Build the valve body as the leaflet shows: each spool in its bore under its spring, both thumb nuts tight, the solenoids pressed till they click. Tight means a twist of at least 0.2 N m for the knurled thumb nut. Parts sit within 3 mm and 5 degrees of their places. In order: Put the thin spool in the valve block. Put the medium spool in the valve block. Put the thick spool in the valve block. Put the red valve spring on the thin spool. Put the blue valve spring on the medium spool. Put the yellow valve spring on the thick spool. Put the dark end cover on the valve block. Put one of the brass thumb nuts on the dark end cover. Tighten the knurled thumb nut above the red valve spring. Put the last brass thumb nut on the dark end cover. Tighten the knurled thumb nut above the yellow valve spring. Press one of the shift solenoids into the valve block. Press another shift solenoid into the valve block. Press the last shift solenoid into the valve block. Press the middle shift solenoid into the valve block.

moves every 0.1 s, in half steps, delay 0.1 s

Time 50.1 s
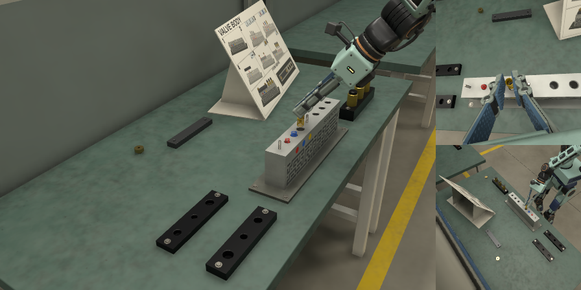C531 R543606464442577525538499592016e599485391

hold
hold
R500506500
R499510497498502499500
R499512497
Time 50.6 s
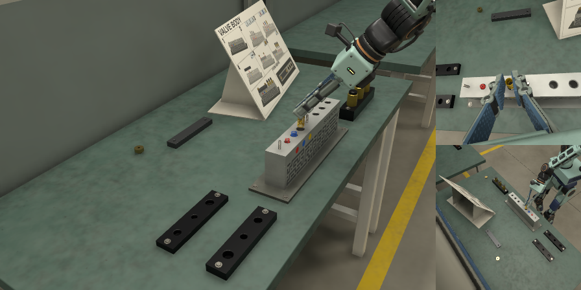C531 R544607464442577525539499592016e598485391

R499512497
R498512499
R498510499
R500510500
R501512498
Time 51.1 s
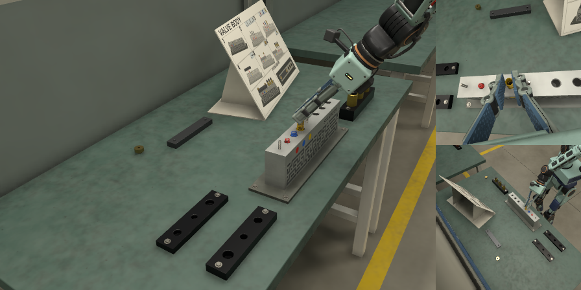C531 R543610464442578525539500592016e595488391

R500512500
R498510499
R500510500
R501512498
R501512498500500500510
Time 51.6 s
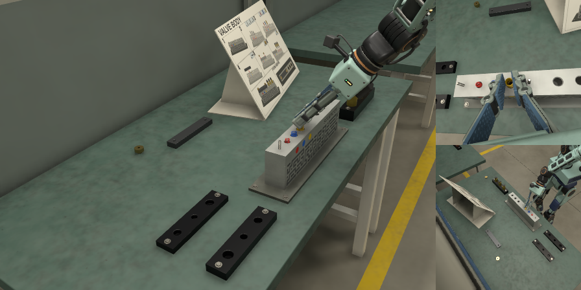C531 R544613464442578525539500592016e593491390

R498506499500500500509
hold
hold
hold
hold
R502478501500500500533
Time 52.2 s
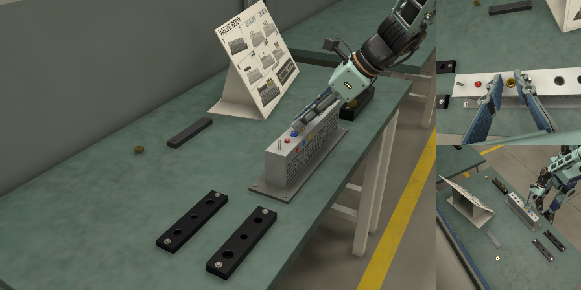C531 R543614464442578525539500592025e592493390

R501458503498502499500
R497458508494518494500
R492470518491536489500
R484486526493552491500
R484504533496560492500
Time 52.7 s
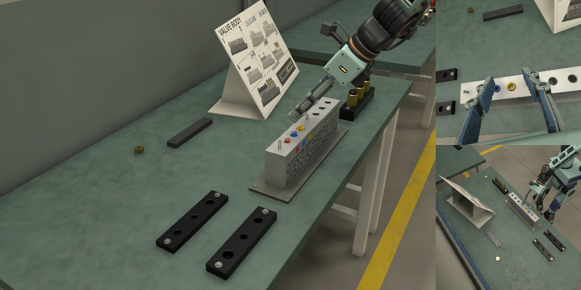C531 R542606466449581529551501586058e602481395

R483514530500560494500
R484512533502560494500
R487512531500562494500
R487514531500562494500
R488516530500560494500e455538546
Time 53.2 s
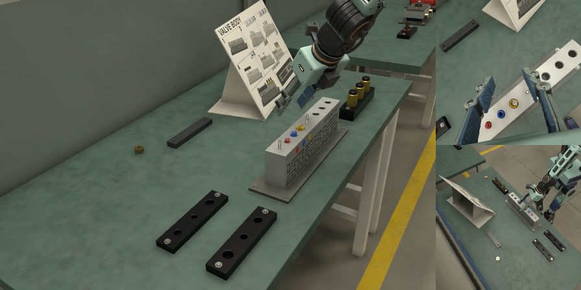C531 R538608475478584551590497543058e598482406

R486516527500560494500e452544558
R487518531504560495500e450554559
R488524530508560496500e444566557
R486538527515556499500e438586544
R486552529522556499500e436608537
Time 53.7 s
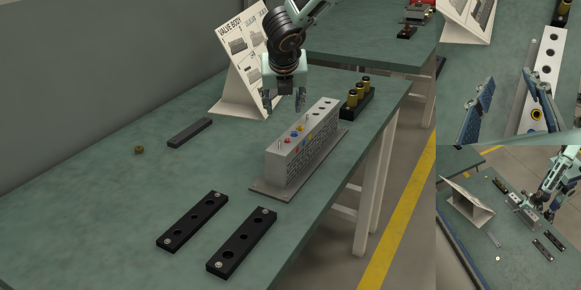C531 R534613483514582555599492486058e584496421

R486558527522548499500e443614529
R488556523522540499500e455612525
R492540516515526501500e470584519
R495524509510514501500e487548512
R499510504
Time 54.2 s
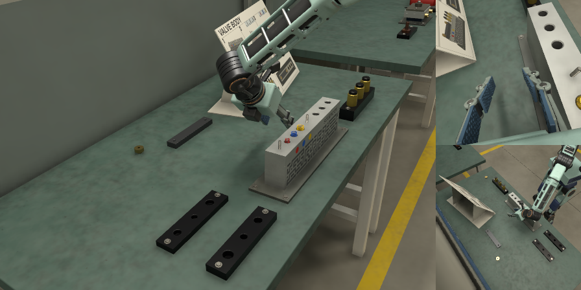C531 R531627489540571557584496445058e570524429

hold
R498500499
R498500499500500500500
hold
hold
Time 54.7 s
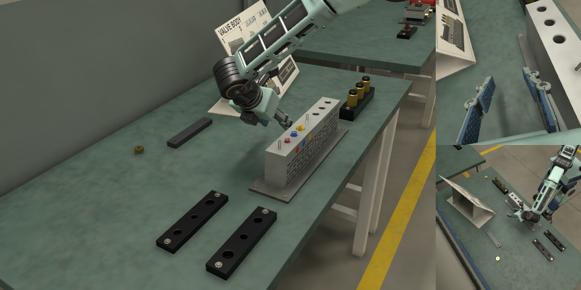C531 R531629490542570558582498443058e570527430

B501501500
B507504500
B516509500
B528516500
B538521500
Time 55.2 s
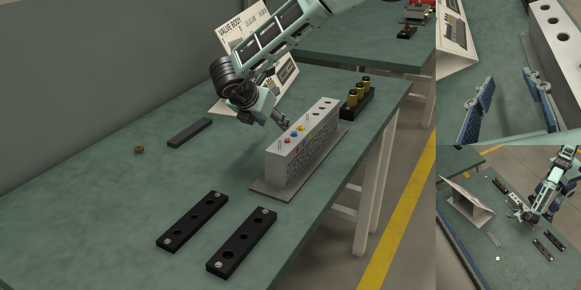C531 R527628491541570558582499443058e566527431

B546526500
B550529500
B552530500
B553530500
B551529500
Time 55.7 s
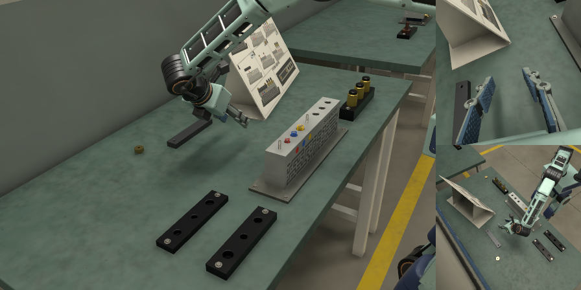C531 R503629499542570558582498443058e539527440

B545526500
B538522500
B528516500
B517510500
hold
